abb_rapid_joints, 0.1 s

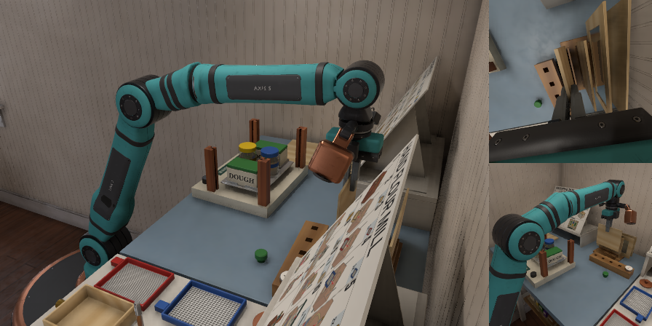R joints 19 21 64 0 95 92, 815 -263 186, 0 0 -100, 93 -37 0, 4. Base. Camera 674 -1053 616, -10 89 -44, 99 11 -2
MoveAbsJ [19.2,20.6,64.2,-0.1,94.8,92.4], vmax, fine, tool0;
g_MoveTo 4.3;
Set_base [0.0,0.0,0.0];

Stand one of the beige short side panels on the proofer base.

MoveAbsJ [18.8,18.9,60.9,0.0,99.8,92.3], vmax, fine, tool0;
g_MoveTo 0.0;
